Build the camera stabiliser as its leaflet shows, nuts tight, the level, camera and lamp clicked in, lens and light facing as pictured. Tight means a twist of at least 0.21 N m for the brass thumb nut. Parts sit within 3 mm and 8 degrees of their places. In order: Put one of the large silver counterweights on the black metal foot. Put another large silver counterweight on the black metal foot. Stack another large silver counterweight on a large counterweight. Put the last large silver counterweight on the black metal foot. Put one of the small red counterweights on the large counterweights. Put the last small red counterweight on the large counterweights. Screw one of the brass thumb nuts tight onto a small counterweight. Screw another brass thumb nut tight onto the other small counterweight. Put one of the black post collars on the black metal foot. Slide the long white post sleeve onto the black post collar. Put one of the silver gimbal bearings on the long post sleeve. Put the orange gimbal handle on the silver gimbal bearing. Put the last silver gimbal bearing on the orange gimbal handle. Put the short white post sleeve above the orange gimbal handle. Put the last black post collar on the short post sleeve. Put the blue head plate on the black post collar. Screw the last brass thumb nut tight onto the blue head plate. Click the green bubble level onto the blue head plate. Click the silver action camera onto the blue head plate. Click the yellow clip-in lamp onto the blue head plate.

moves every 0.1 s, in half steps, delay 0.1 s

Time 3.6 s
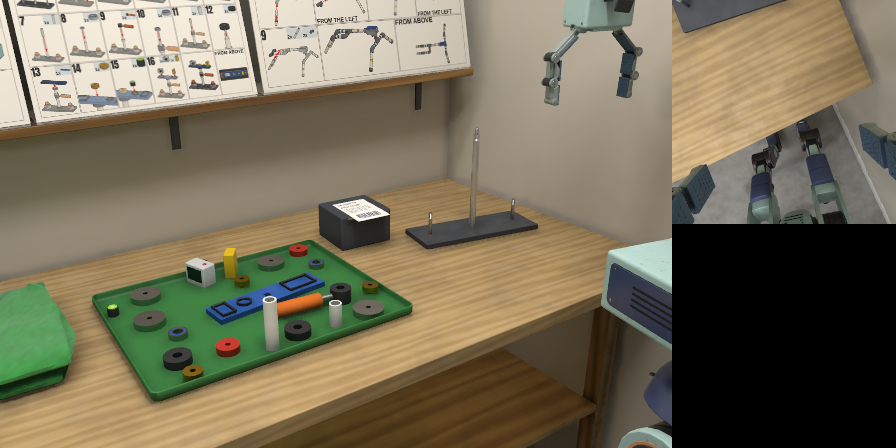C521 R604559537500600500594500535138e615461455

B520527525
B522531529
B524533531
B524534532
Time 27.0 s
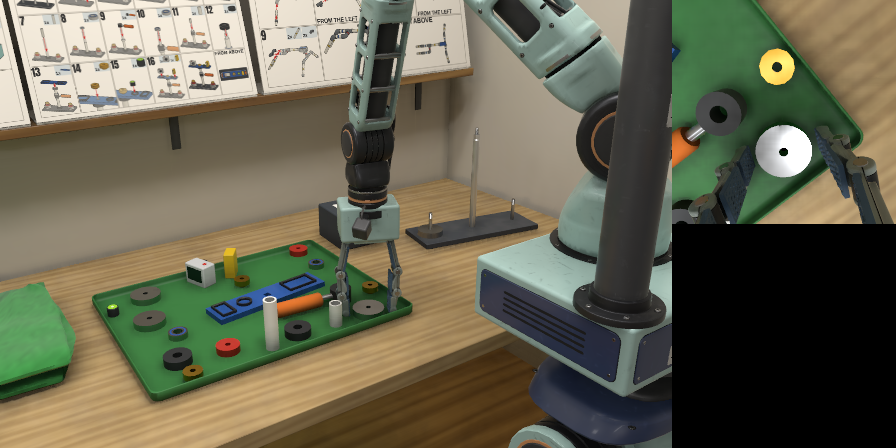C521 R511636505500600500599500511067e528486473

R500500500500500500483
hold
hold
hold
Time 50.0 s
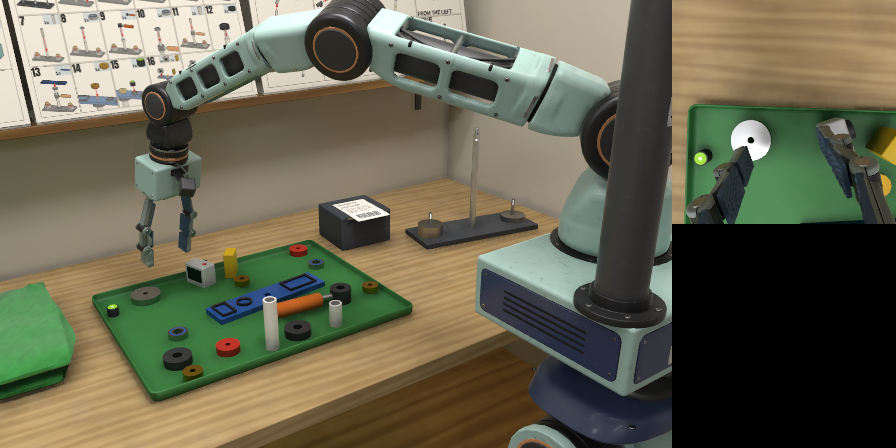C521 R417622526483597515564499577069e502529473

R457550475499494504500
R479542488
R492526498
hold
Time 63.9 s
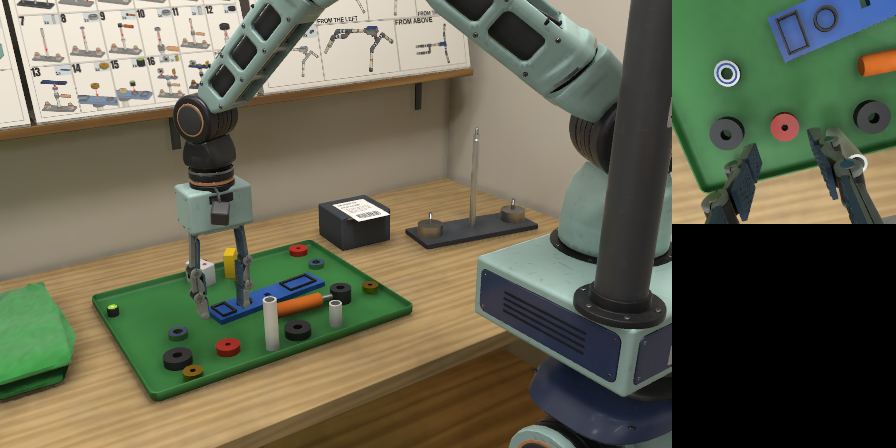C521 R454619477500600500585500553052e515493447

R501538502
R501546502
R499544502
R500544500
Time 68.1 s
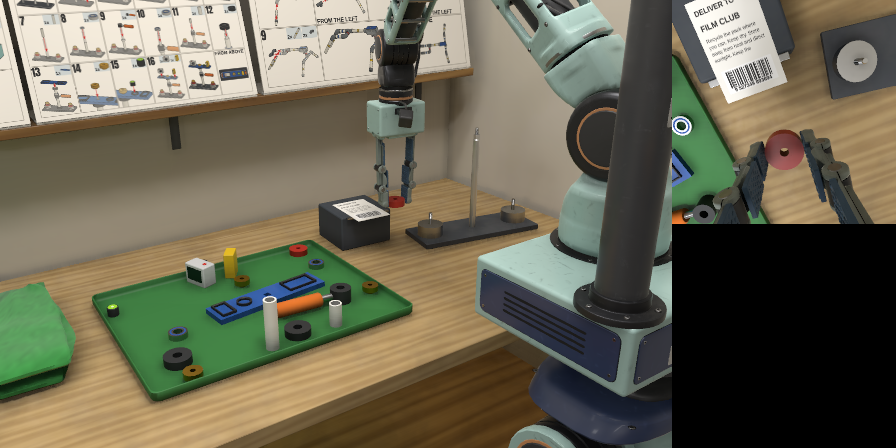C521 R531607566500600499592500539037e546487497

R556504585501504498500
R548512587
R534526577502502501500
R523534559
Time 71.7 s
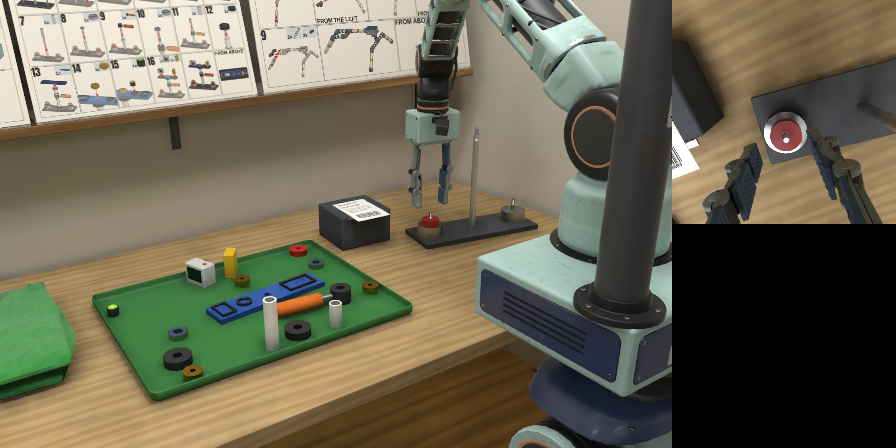C521 R547613586500600500593500537050e551498511

R432444484500496500500e476480468
R414452479500492500500e470488468
R404458478500492500497
R398468477498492499500
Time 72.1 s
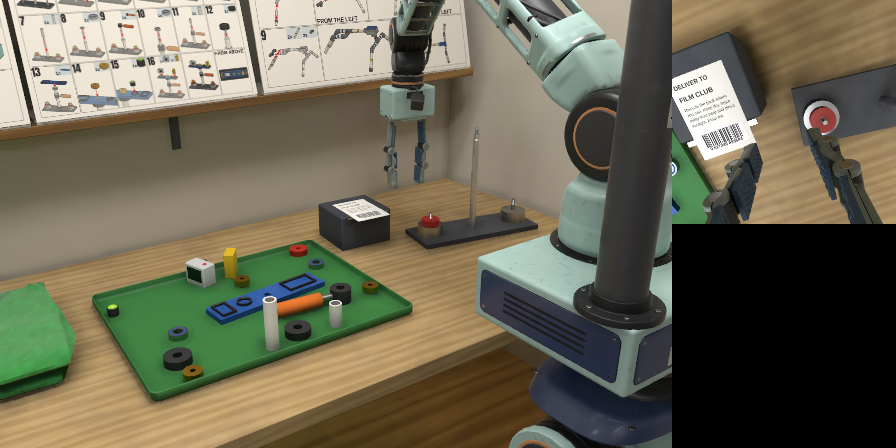C521 R529602582500600500591500541050e545495504

R395474476500492500500
R395480474500492500500
R393486473500492500500
R395496474500494500500
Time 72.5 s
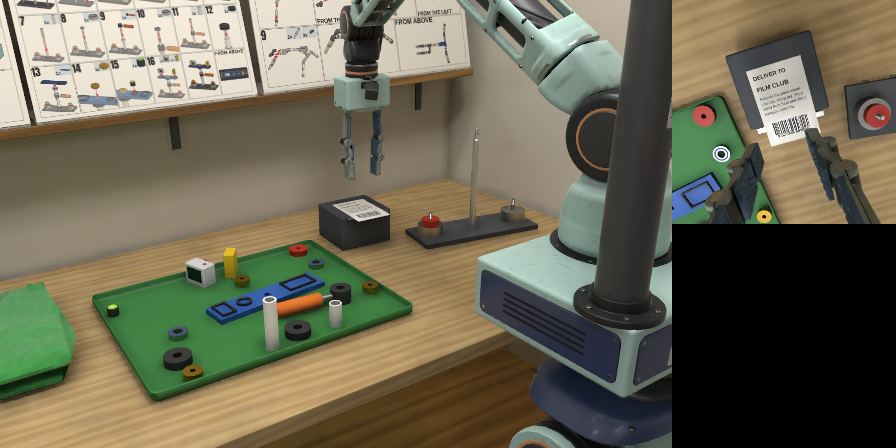C521 R506597577501600500589499546047e536497500

R397512476499494502500
R402532478499492502500
R416556480
R434576483499496502500
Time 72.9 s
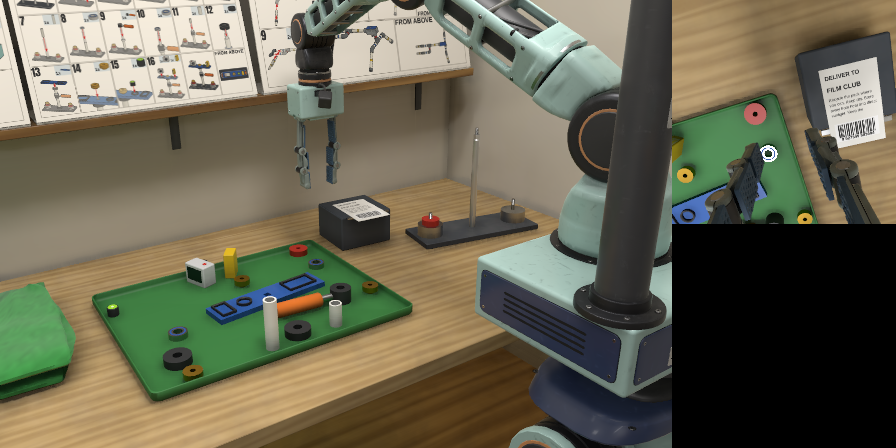C521 R485604572501600500587499550047e527507500

R455586489501496502500
R474584495
R488570499
R496548499
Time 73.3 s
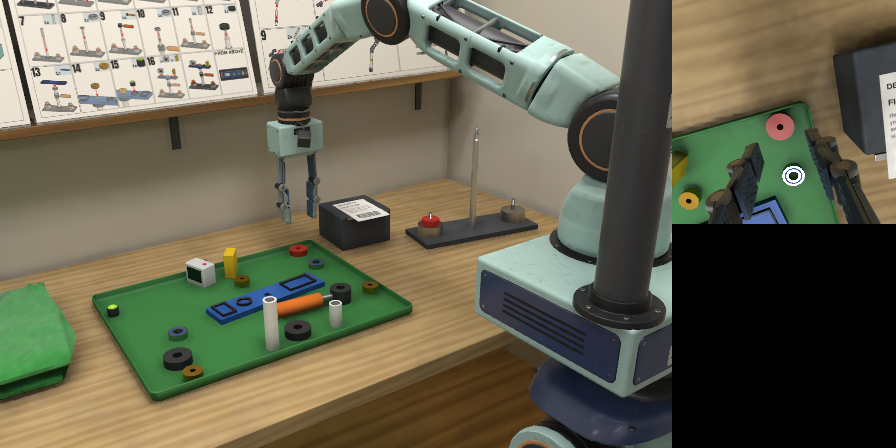C521 R478621570500600500586500552047e523518502

R500528500500498500500
hold
hold
hold
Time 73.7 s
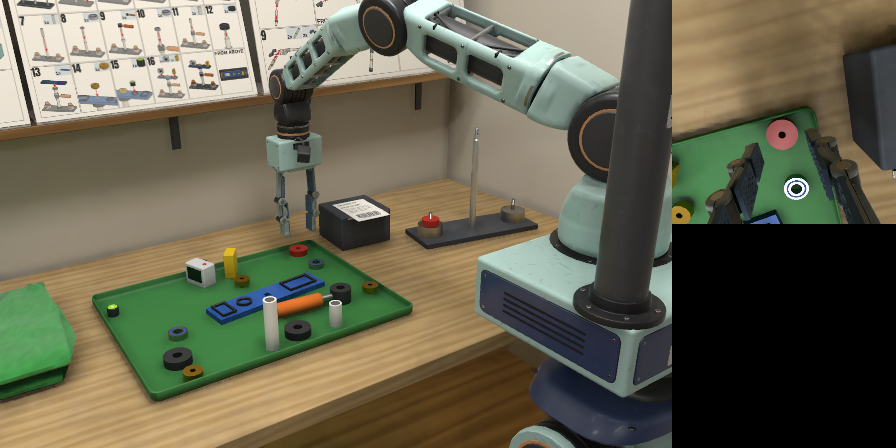C521 R478625570500600500585500552047e522520503

R500500500
R498510499
R496526499
R498536499
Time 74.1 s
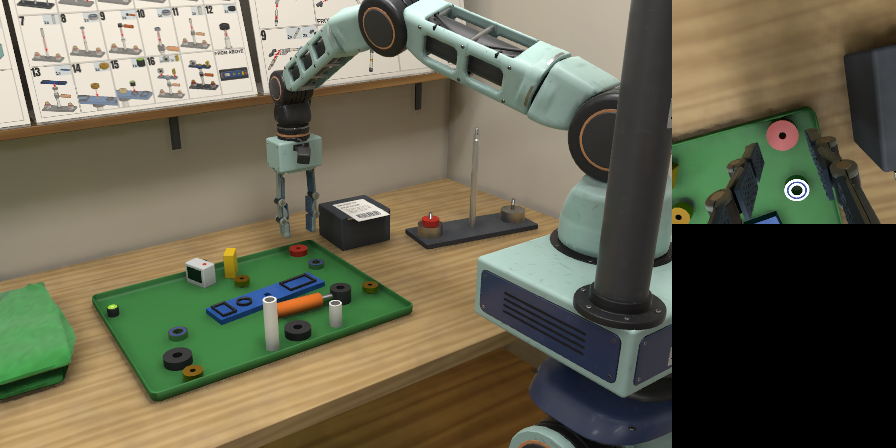C521 R478627570500600500585500552047e522522503

R499540502
R499536502e491524502
R500530500
R499520498
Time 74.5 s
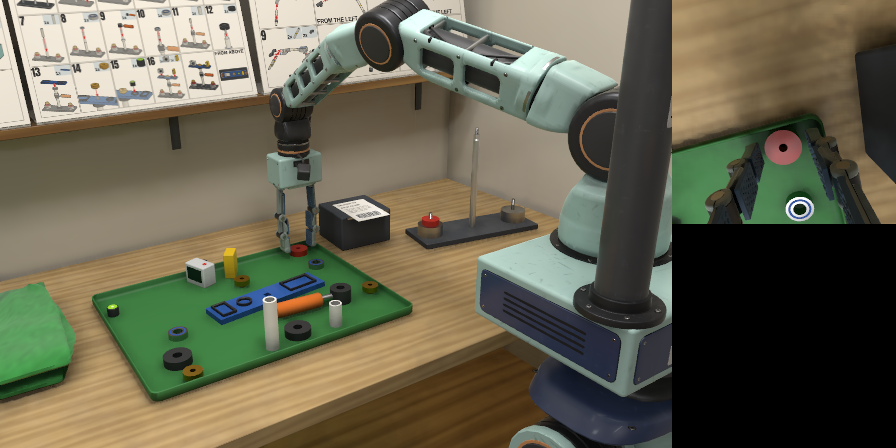C521 R478635570501600500585500552047e520527504

hold
hold
hold
R500500500500500500486
hold
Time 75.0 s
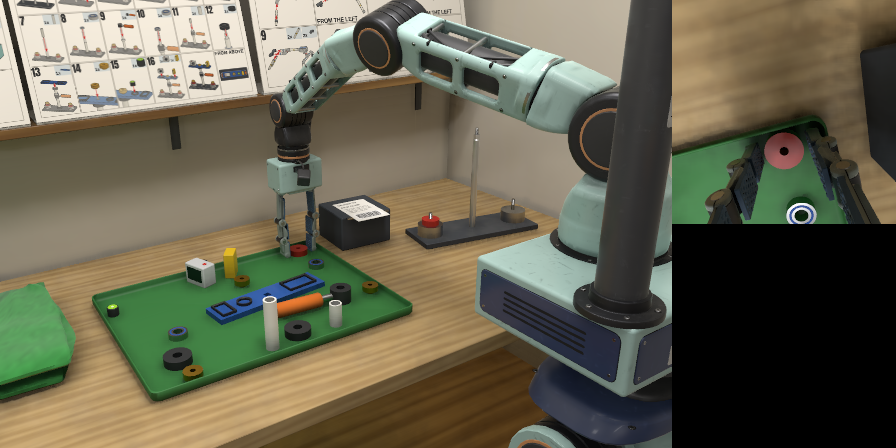C521 R477636570500600500585500552047e520527504

hold
hold
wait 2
R499500502500500500495
hold
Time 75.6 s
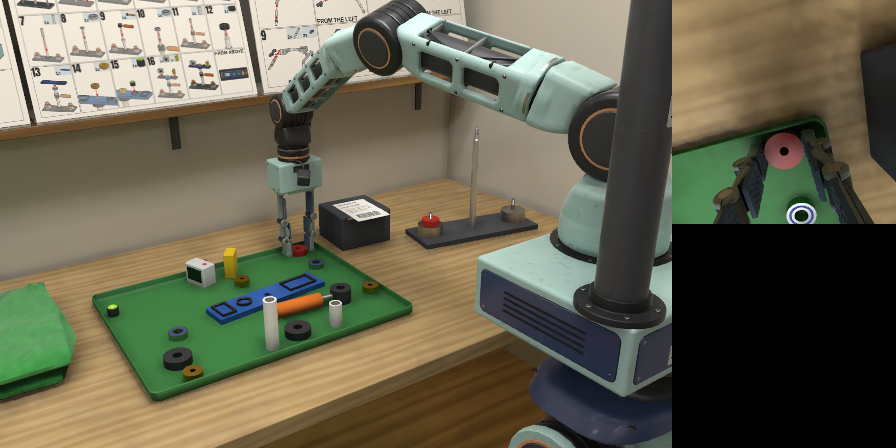C521 R477636570500600500585500552038e520527504

R500500500
hold
hold
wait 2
R500478500500500500490
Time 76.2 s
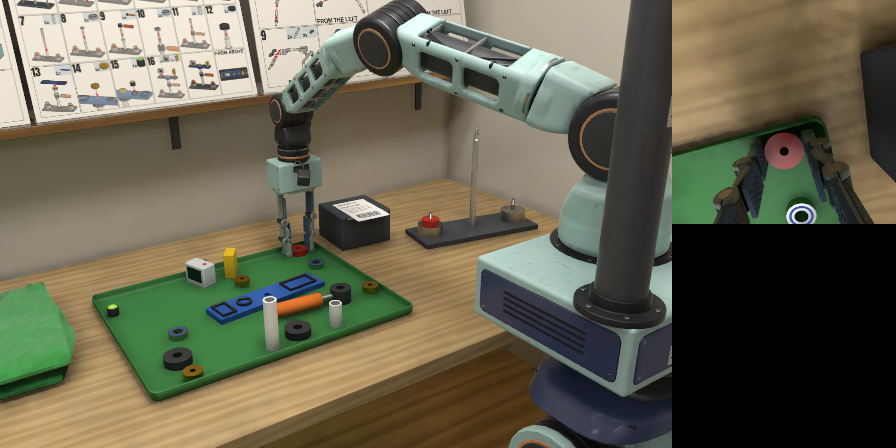C521 R477636570500600500585500552037e520527504

R500452500
R500420500
R502404501
R512402503500502500500
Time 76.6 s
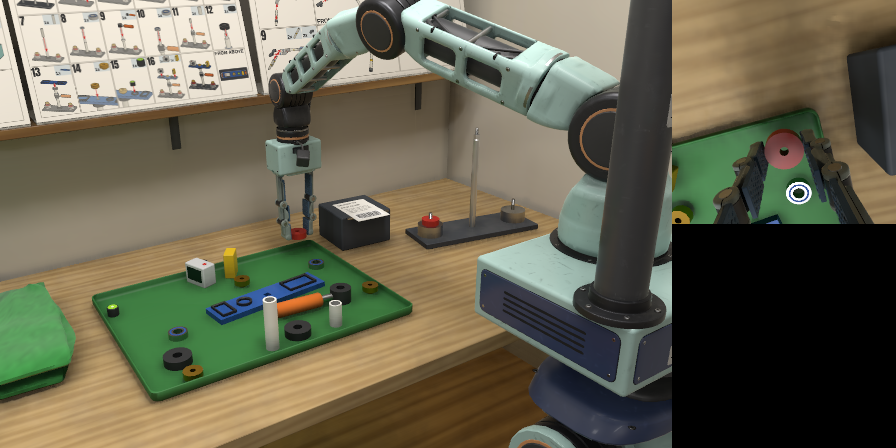C521 R477621570500600500585500552037e522518502

R524412509
R546424520500502500500
R568438530498504499500
R584454541
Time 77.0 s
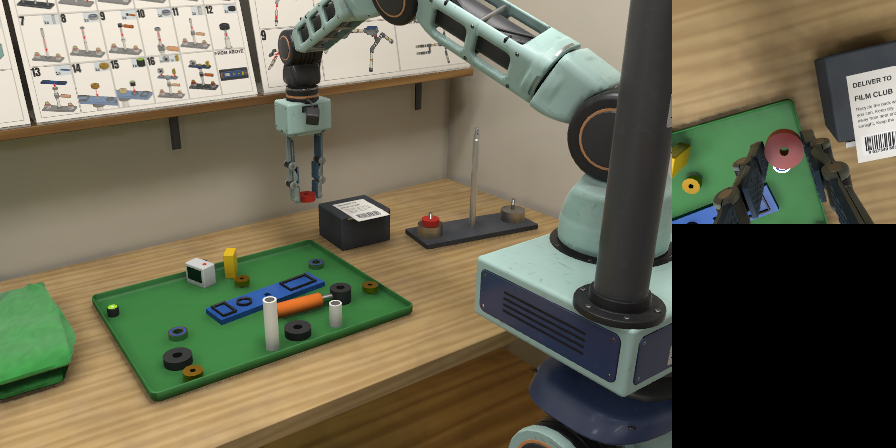C521 R487604574500600500586500550037e529507501

R590470547498504499500
R593484552500504500500
R593492552500504500500e534496525
R594498557501504498500
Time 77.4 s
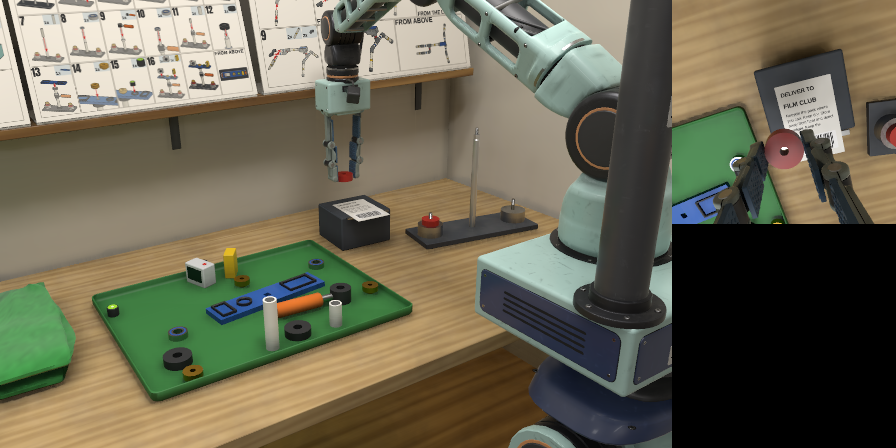C521 R508600585499600500588501548037e538503507

R592502556501504498500
R594506557501504498500
R594508557502504501500
R593508554502504501500
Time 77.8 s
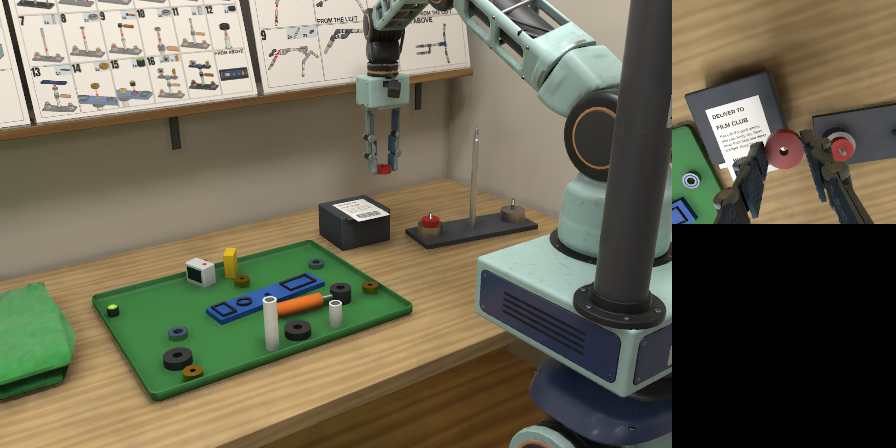C521 R528601597500600500589500545037e546507515

R593508552502504501500
R596508549501504498500
R597508547501504498500
R602510542500506500500
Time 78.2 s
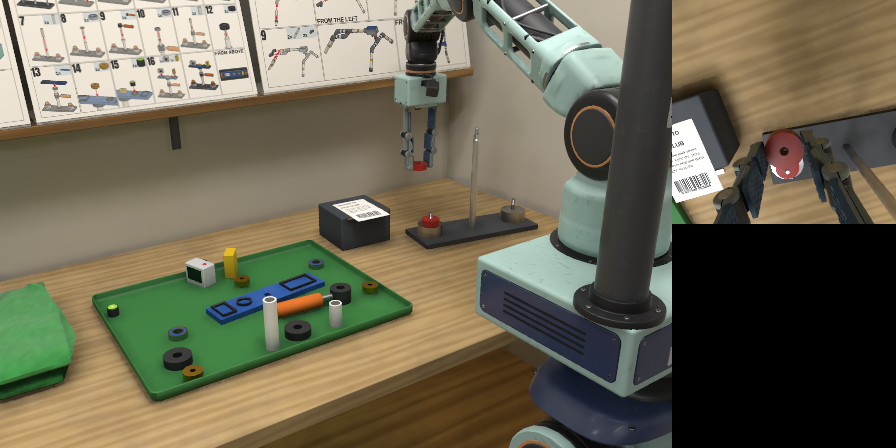C521 R549603607501600500590500543037e557512523

R602512536
R605514526502504501500
R605516518502504499500
R605520505501506498500
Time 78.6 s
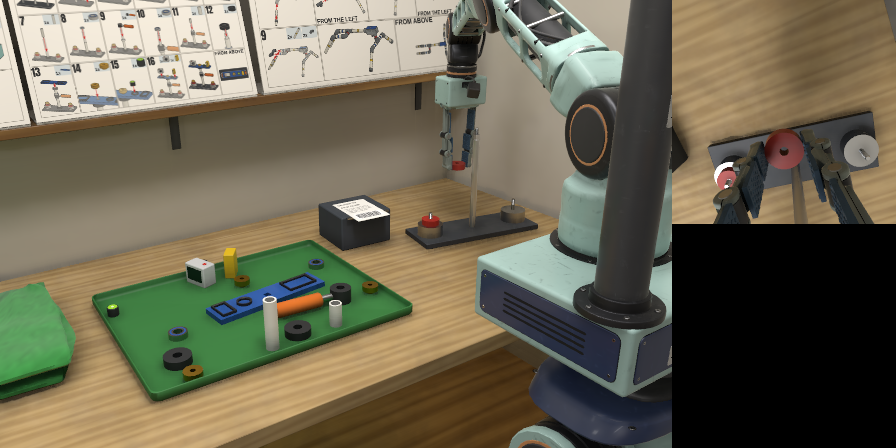C521 R572606613500600500592500540037e569516528

R602524494
R587528486500504500500e527492502
R568530480e517492499
R542530485501502498500
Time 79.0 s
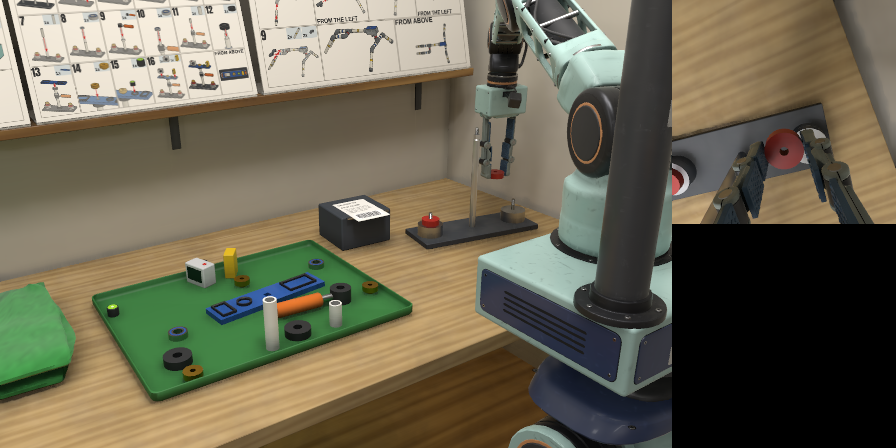C521 R591612611499600500593501537037e576515528

R521524492
R507514496
hold
hold
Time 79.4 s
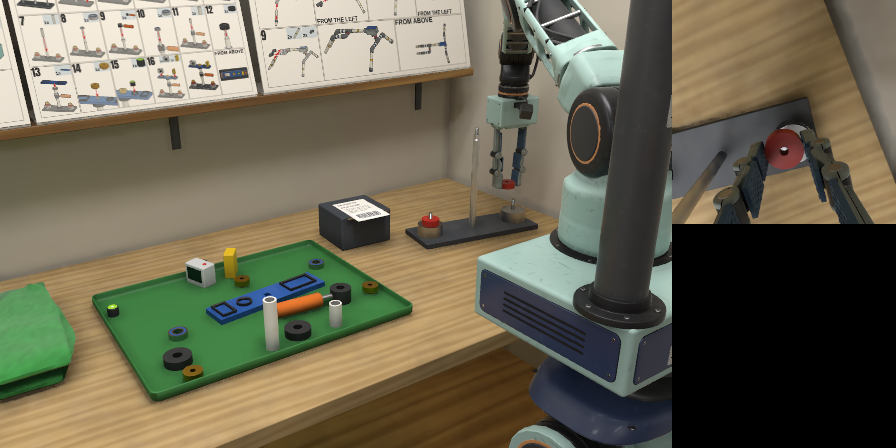C521 R594616609500600500593500536037e577515529

hold
R510504488
R519510476
R519516478
R510520486
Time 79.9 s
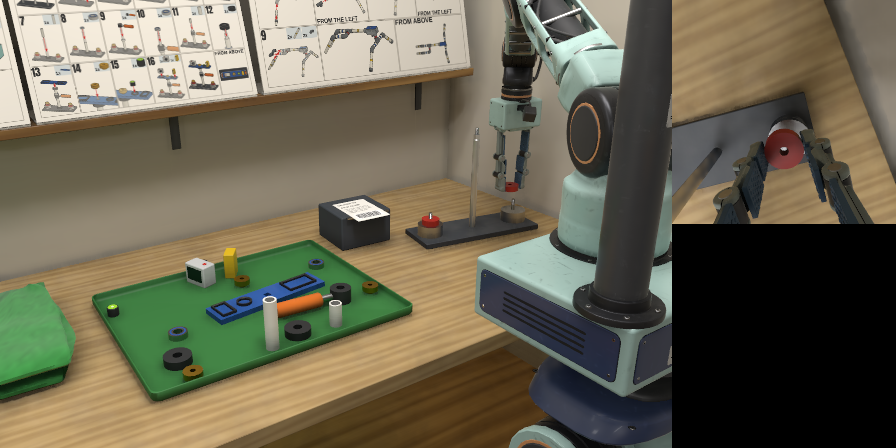C521 R596617606500600500593500536037e577512527

R504524495
R502524499
R504520501498500506500
R506516502497500512500
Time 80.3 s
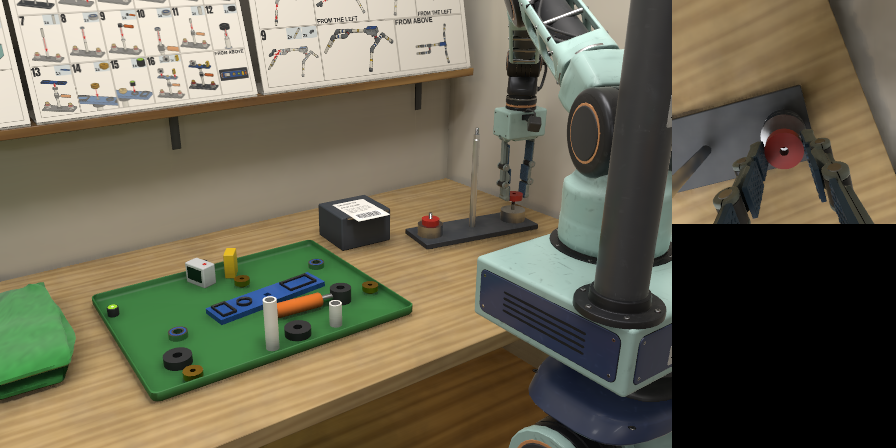C521 R597622605500600500593500536037e579515529

R504514501
R504514501
R501516498502500492500
R499518498503500488500
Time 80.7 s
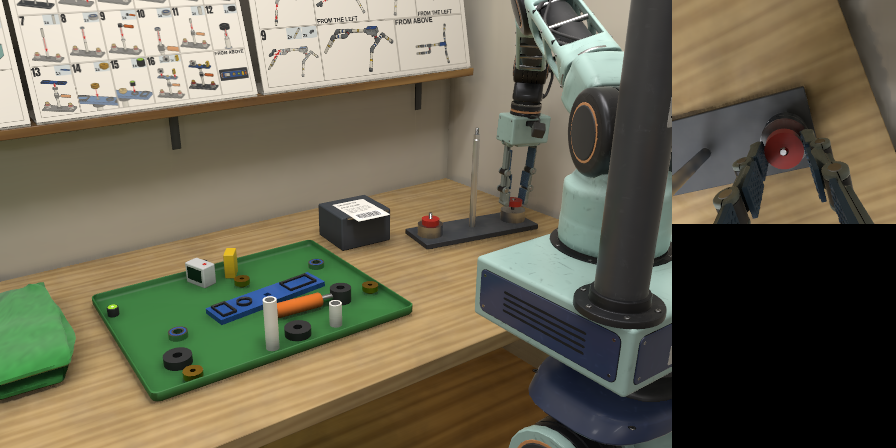C521 R597626605495600499593505536037e580517530

R499510498
hold
R500500500500500500500
hold
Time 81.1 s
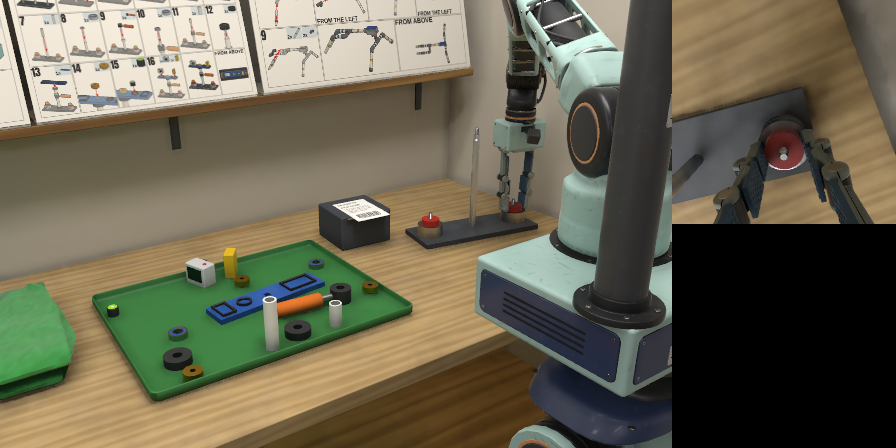C521 R597628605500600500593500536037e578517530

R500500500500500500513
hold
hold
hold
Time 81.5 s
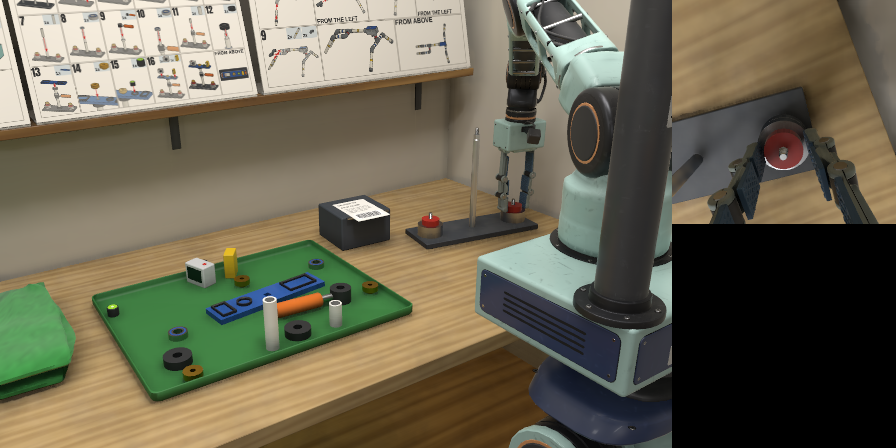C521 R597628605500600500593500536050e578517529

R500498500
R501480498
R499456496
R500428485500496500500
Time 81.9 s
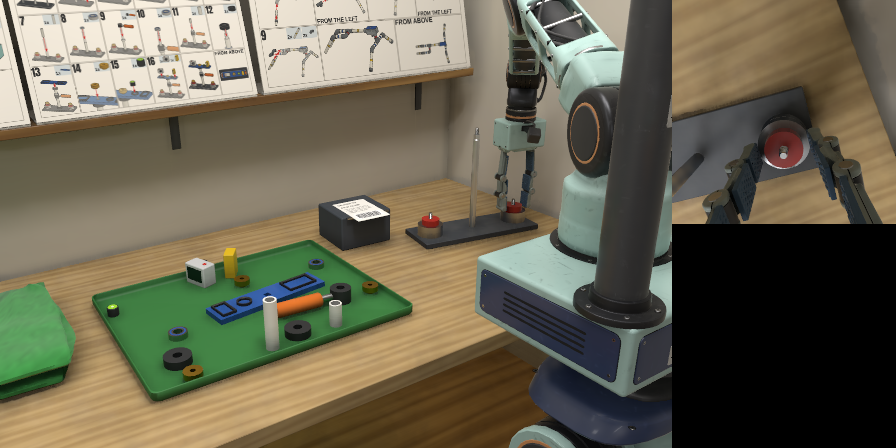C521 R597625605500600500593500536050e578514528

R500416471501492498500
R499418448500488500500
R492434429498484499500
R477452416498480499500
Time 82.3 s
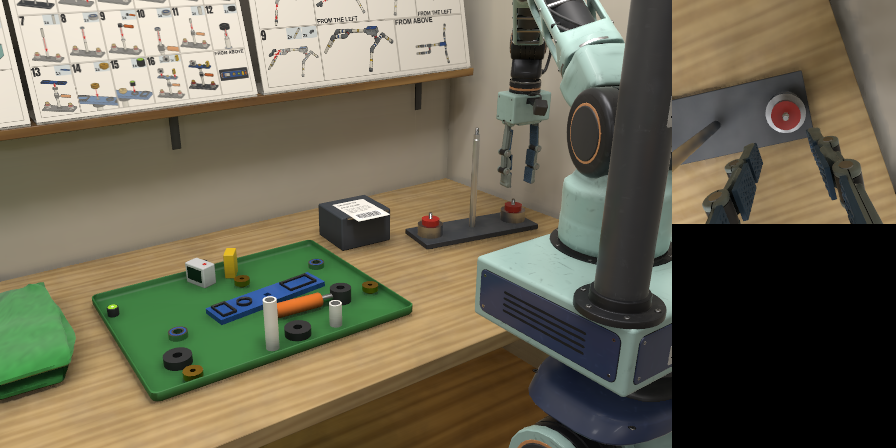C521 R597608596500600501590500543050e576496518

R459466411498478499500
R442478414498476499500
R429490421498476499493e469452443
R418500430498478499500
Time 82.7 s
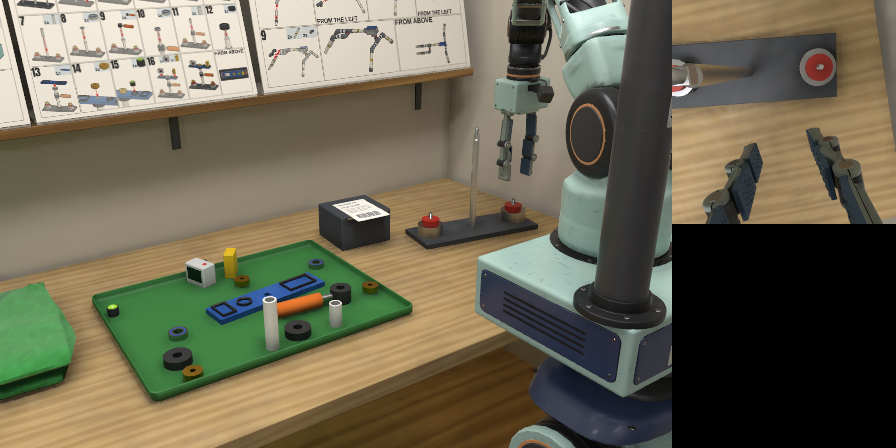C521 R587601578500600501582499557050e571482504

R409504440498480499500
R404508449498480501500
R403510455498480501500
R401510461498482499500
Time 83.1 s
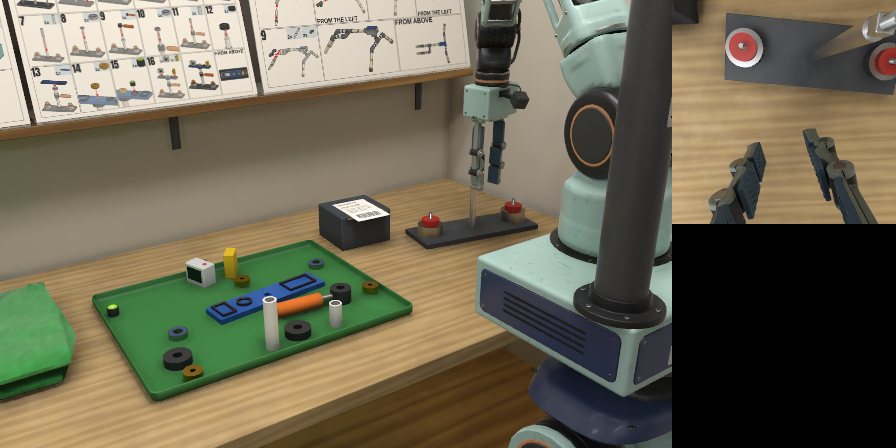C521 R567602566500600501572499570043e565478496

R398512464498482499500
R397512468498482499500
R400512471499484502500
R398512472499484502500
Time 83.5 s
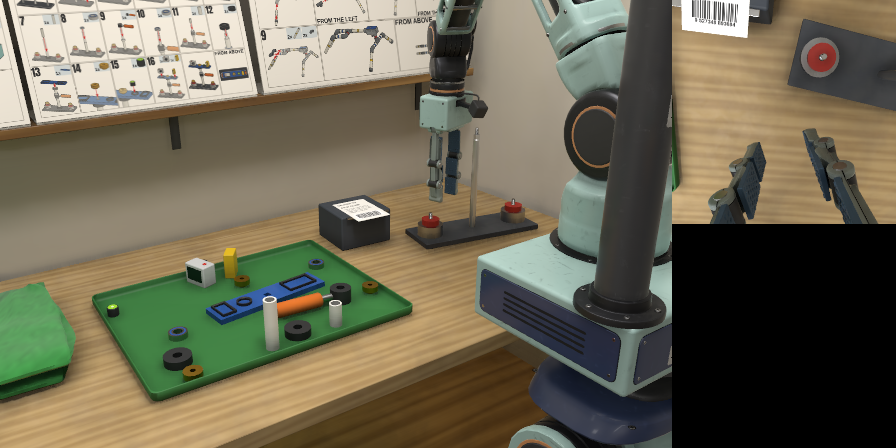C521 R545605558501600500562499579043e556478492

R399510475500484500500
R395510476500484500500e451518490
R397512476499486502500
R396512478499486502500
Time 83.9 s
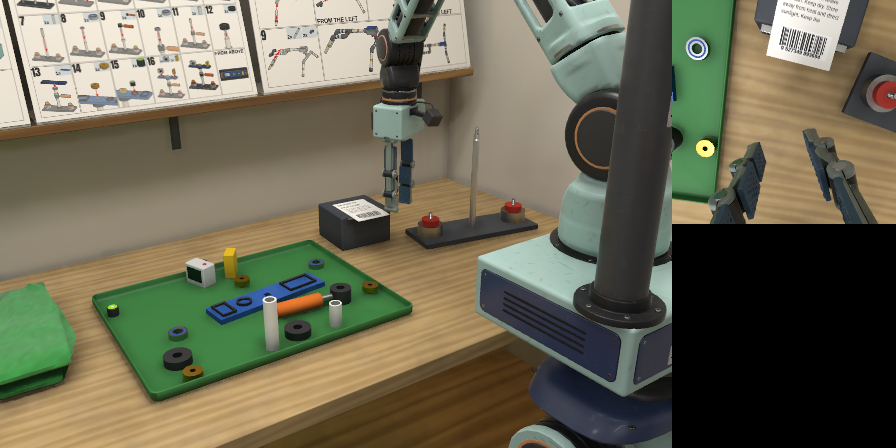C521 R522607553501600500552499585043e546482490

R398512479500484500500
R395512476500484500500
R397512476499484502500
R397512476499484502500
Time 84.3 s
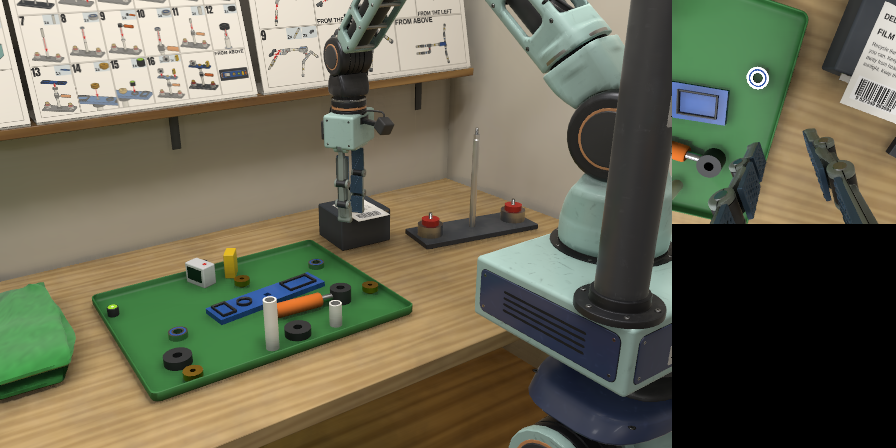C521 R499610548501600500542500591043e536488490

R399512475499484502500
R398514472501484502500
R398516470501484502500
R399520468500482500500
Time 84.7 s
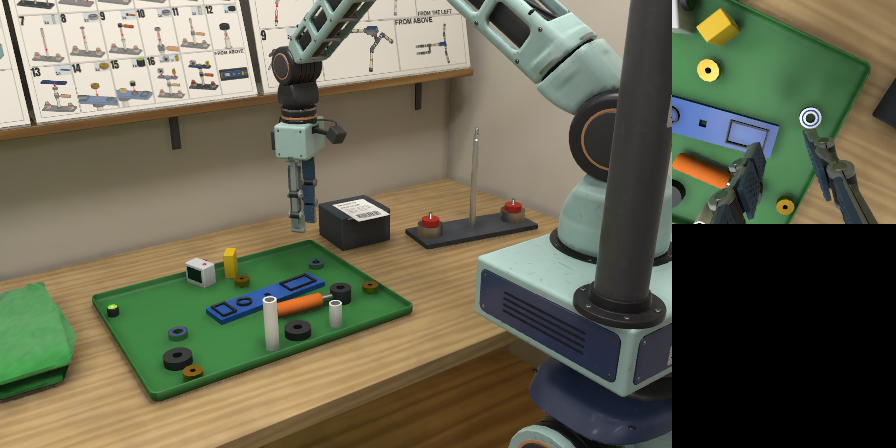C521 R477612543500600500530500595043e526497489

R403522468500482500500
R417524470501484502500e456548487
R433526472501488502500
R456524481499492502500
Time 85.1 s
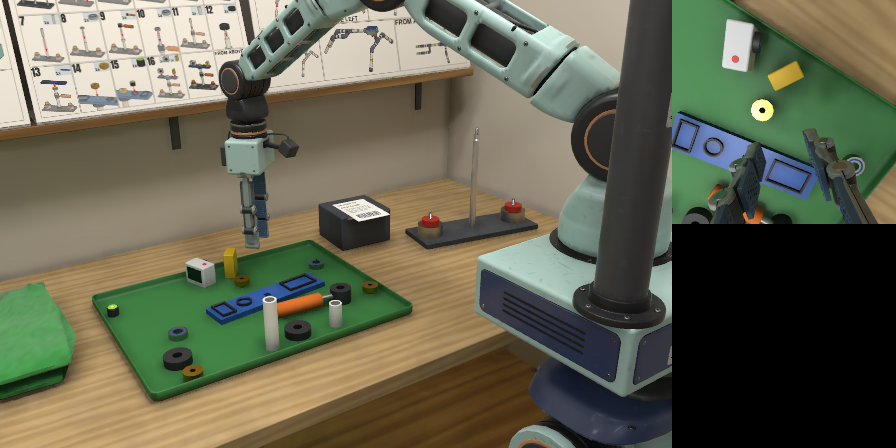C521 R457617536501600500518500598043e516508487

R476522489499494502500
R491512495
hold
R500500500
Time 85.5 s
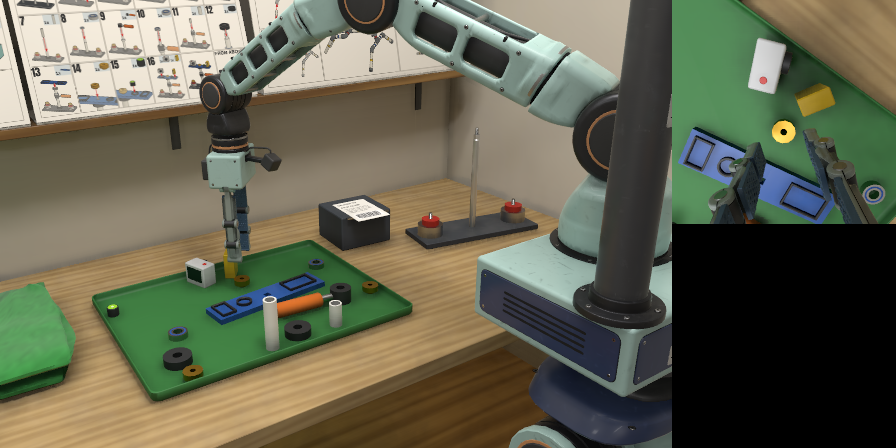C521 R452621534500600500515500599043e515511487

hold
hold
hold
R500508500500506500500
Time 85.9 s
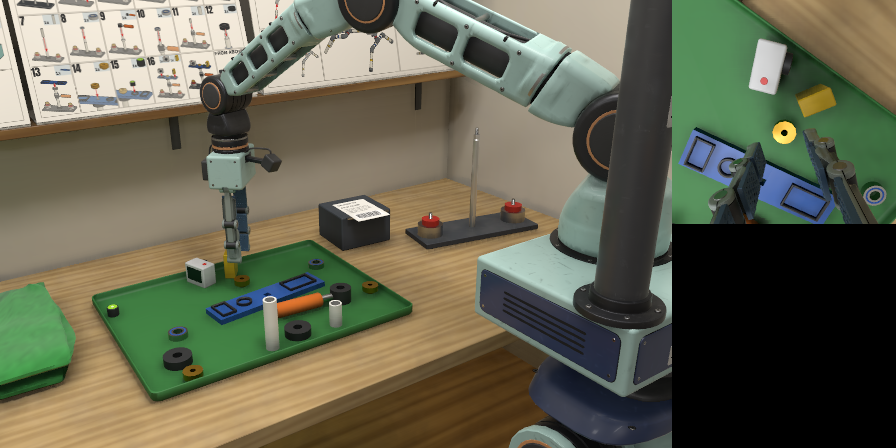C521 R452621534500600500515500599043e515511487

R500518500500514500500
R500532500500516500500
R500540500500512500500
R500542500500508500500
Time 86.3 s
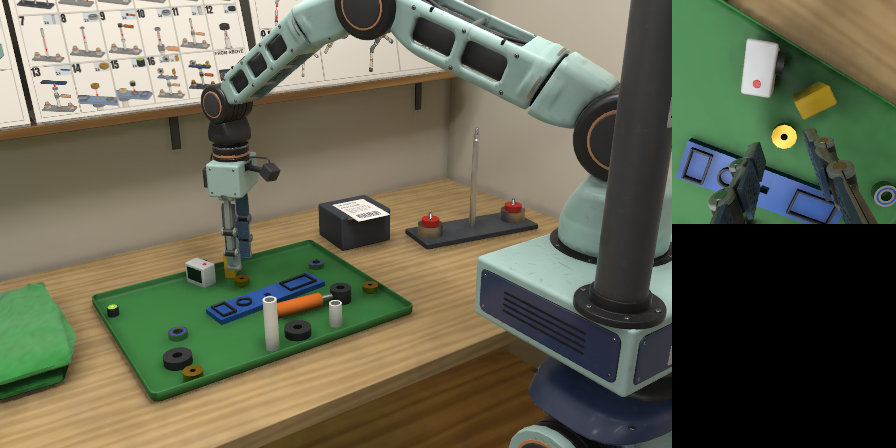C521 R453627534500600500525500597043e513515487

R500538500
R502534501
R502528501
R501516498
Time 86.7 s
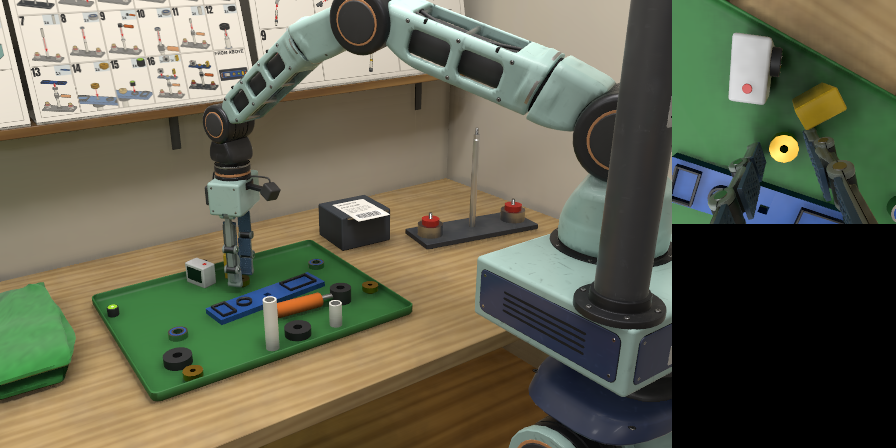C521 R453635534500600500526500597043e512519488

hold
R500500500
R500500500500500500481
hold
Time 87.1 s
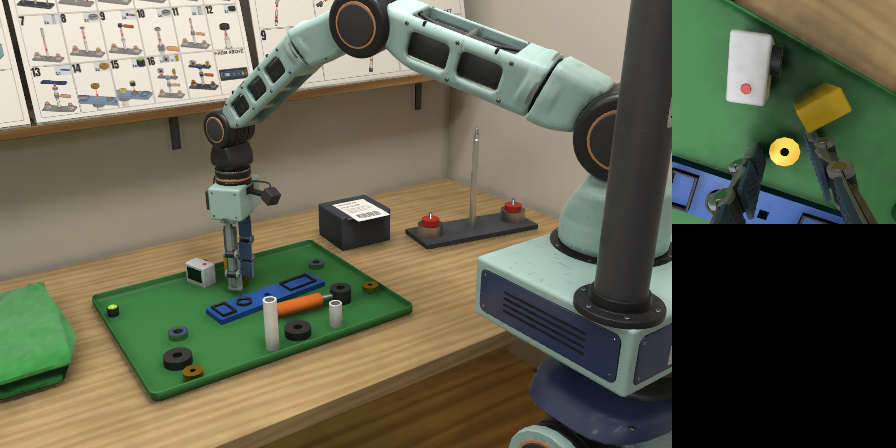C521 R453636534500600500526500597040e512519488

R500500500
hold
hold
hold
R501478502500498500490
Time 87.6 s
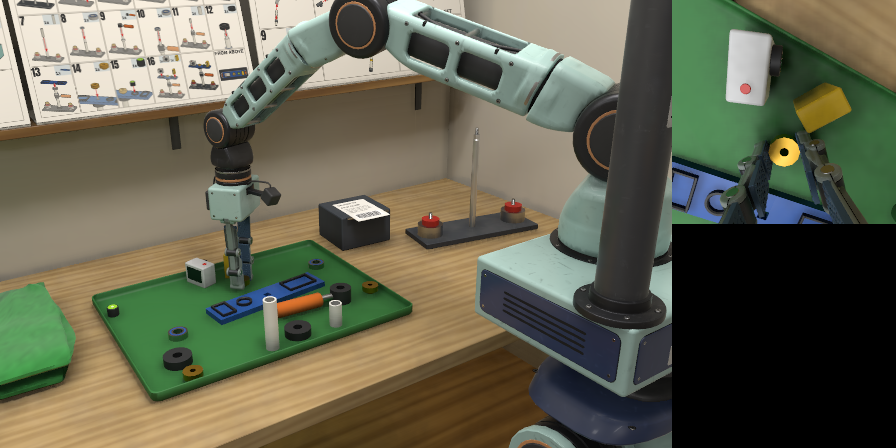C521 R453636534500600500526500597029e512520488

R507456504500494500490
R526440512500486500490
R550438523500478500500
R572444531500472500500
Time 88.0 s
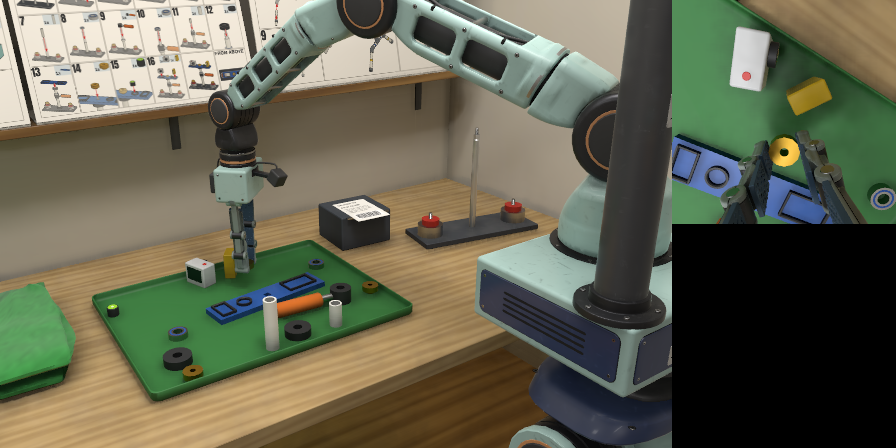C521 R458624537500600500516500599028e517509489

R587452536500468500500
R596460534499468498500
R601466533499468498500
R602472530499468498500
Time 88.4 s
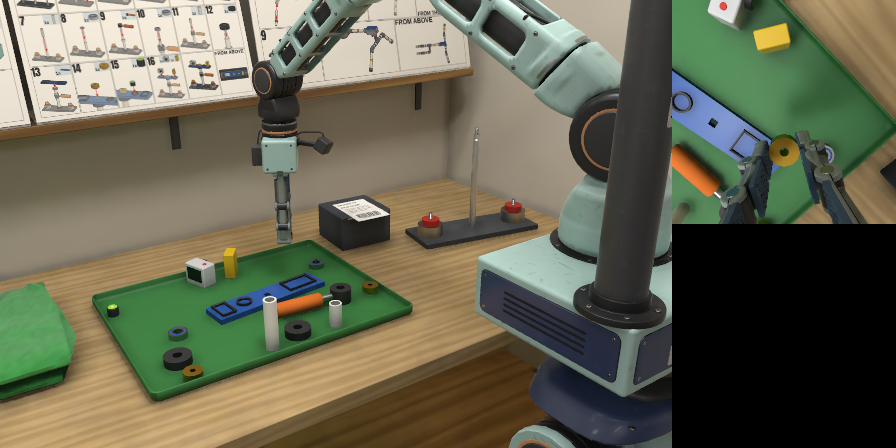C521 R479615544499600500492500600028e531496493

R602476530501468498500
R601480532500468500500e557462510
R605480533500468500500
R603482534499468498500
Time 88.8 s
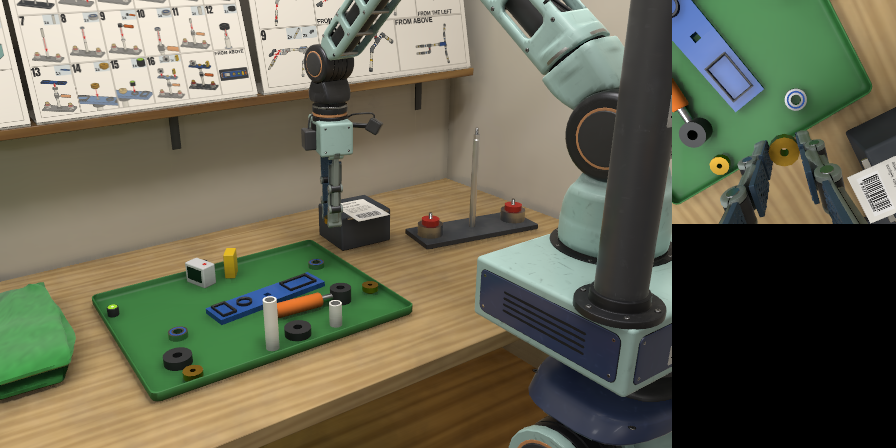C521 R501611550499600500468499595028e544487495

R601482538501466498500
R598484541500466500500
R599486546500466500500
R596490555499466498500
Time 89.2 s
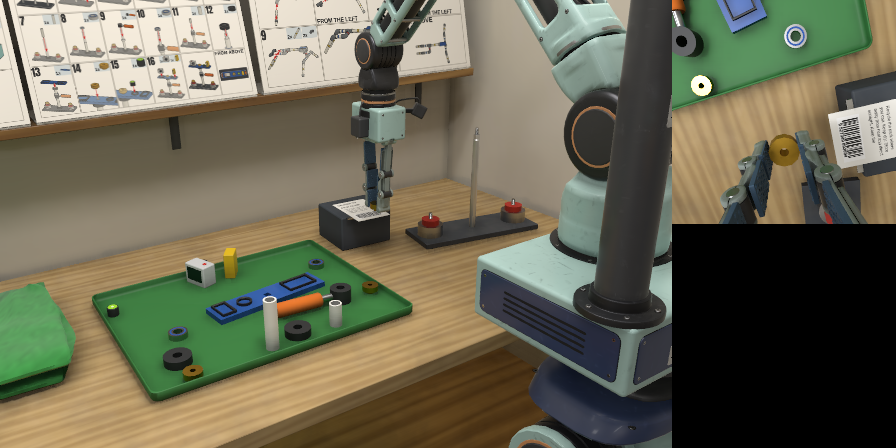C521 R524607559499600500444499583028e558483499

R588496563501464498500
R579502573501462498500
R569510578500464500500
R550522573500470500500
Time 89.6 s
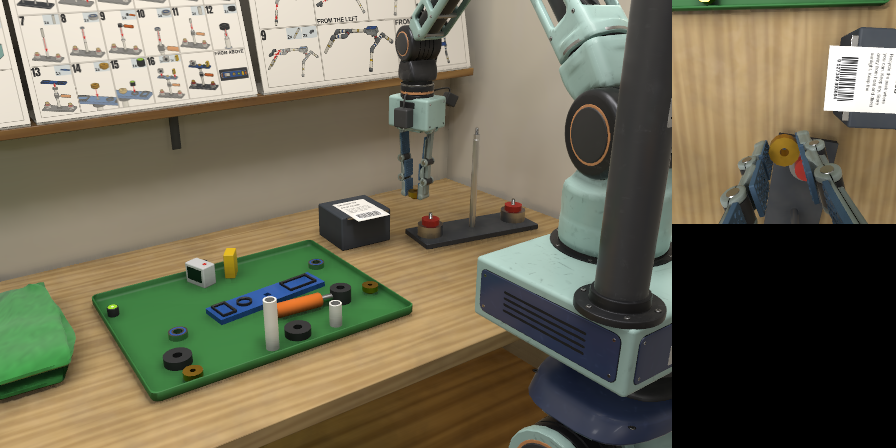C521 R541607574500600499424501565028e568487508

R532534561502478501500
R514534537502488501500
R506530516502494499500
R501516504
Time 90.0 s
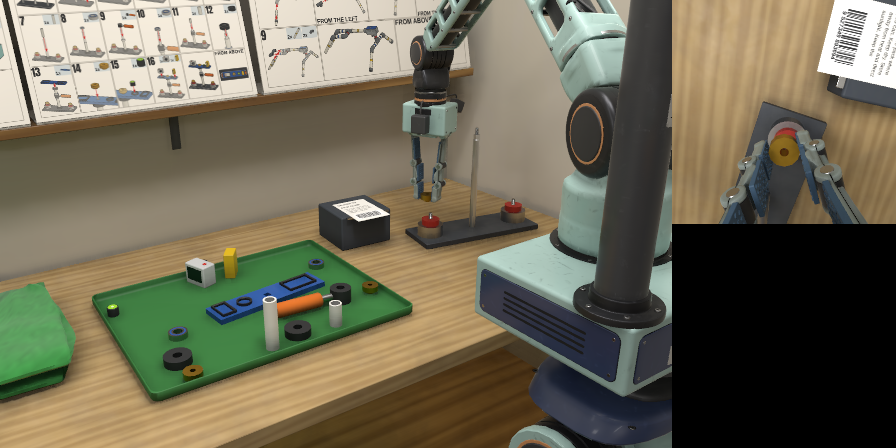C521 R546614583500600499417501556028e570495515

hold
R500498500
R500500500
R501502502499500502500
